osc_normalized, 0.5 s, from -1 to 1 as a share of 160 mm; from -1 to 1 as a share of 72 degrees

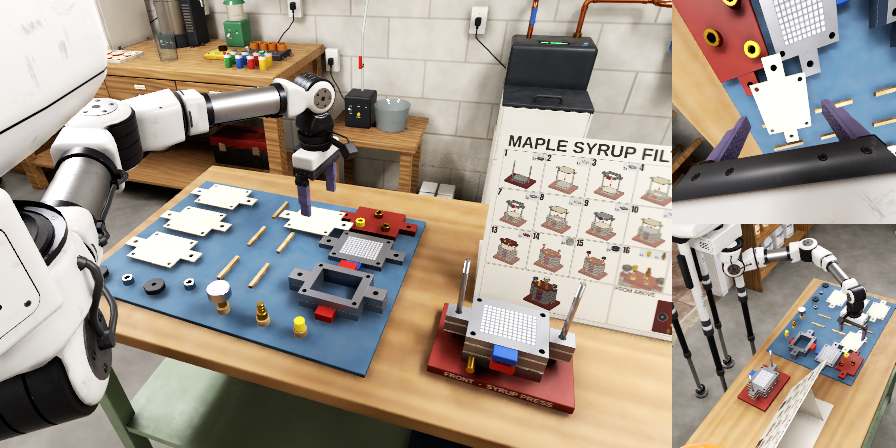R 851 28 85, 0 0 -100, -100 9 0, 100. Base. Camera 130 -317 567, 76 32 -57, 37 -93 -3

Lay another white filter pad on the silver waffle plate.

[0.012, -0.006, -0.131, -0.050, -0.018, 0.000, -0.81, 0.000, 0.000, 0.000]
